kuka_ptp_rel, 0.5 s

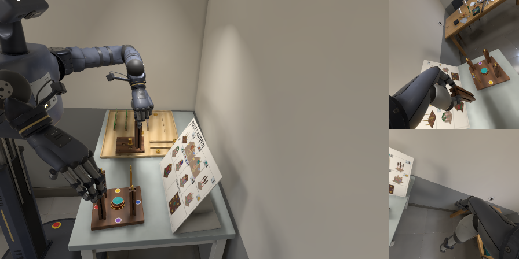R joints 95 95 -64 127 82 -90 45, 400 -420 417, 0 0 -100, 97 -26 0, 96, tips 15 -12 123, 21 106 124, 4 106 125, -13 107 122, -28 104 102. L joints 89 49 -84 124 85 -58 13, 434 67 298, -1 0 -100, -45 89 0, 9, tips 15 -29 124, 16 -63 126, 7 -45 63, -10 -42 56, -22 -42 51. Torso joints 767. Base. Camera 614 -836 817, 5 87 -50, 99 1 11

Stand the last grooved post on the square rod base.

R: PTP_REL {A1 -1.66, A2 -0.29, A3 2.11, A4 -0.09, A5 0.23, A6 -0.41, A7 0.16}
L: PTP_REL {A1 1.39, A2 -17.48, A3 -1.05, A4 -8.63, A5 0.60, A6 0.17, A7 -0.29}
L: GRIP(0.0)
L: SET_thumb({thumb_x 1.9, thumb_y -0.6, thumb_z -0.2})
SET_torso({t1 -2.2})
